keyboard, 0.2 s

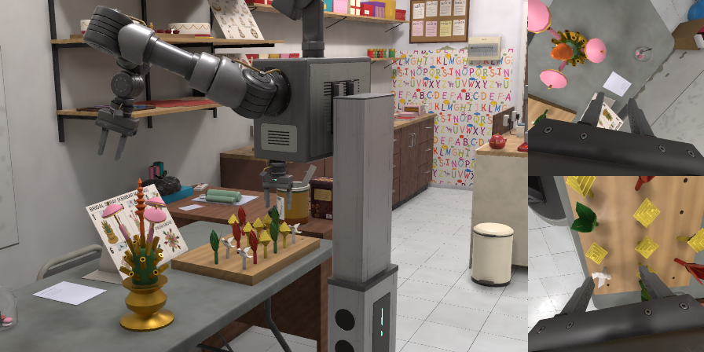R 45 574 2358, 0 100 0, -90 0 44, 79. L -456 273 1798, -32 95 3, -94 -32 8, 41. Base. Camera 769, 0 19 98, 100 2 0

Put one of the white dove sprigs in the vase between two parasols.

B 0 0 -3.1
